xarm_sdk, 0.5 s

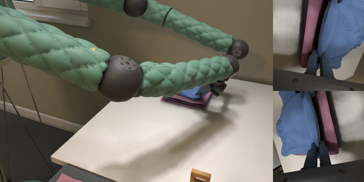R 863 219 65, -32 45 -83, 79 -35 -50, 7. L 914 331 63, -48 14 -87, -79 36 50, 8. Base. Camera 665 -806 622, -7 88 -47, 100 8 0
right.set_servo_cartesian([862.8, 219.4, 64.5, -149.0, -14.0, 57.6])
right.set_gripper_position(56)
left.set_servo_cartesian([913.8, 330.5, 63.1, 150.1, -3.6, -112.3])
left.set_gripper_position(65)
base.move(0.0, 0.0, 0.0)

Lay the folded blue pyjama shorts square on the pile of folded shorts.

right.set_servo_cartesian([865.1, 218.2, 64.9, -149.0, -13.9, 57.7])
right.set_gripper_position(222)
left.set_servo_cartesian([916.6, 329.5, 62.7, 150.0, -3.8, -112.2])
left.set_gripper_position(219)
base.move(-0.1, 0.0, 0.0)
